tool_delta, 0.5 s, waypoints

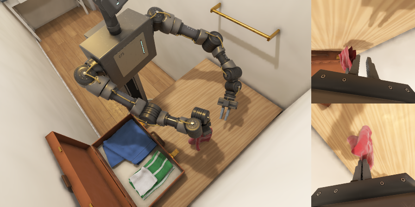R 150 988 330, 17 98 -12, -39 18 90, 2. L 290 1029 437, -31 54 -78, 82 -25 -51, 19. Base. Camera 1927, -12 87 48, 99 14 0

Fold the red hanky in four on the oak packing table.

R506500497501496463498 L498501499501497498500 B500500500
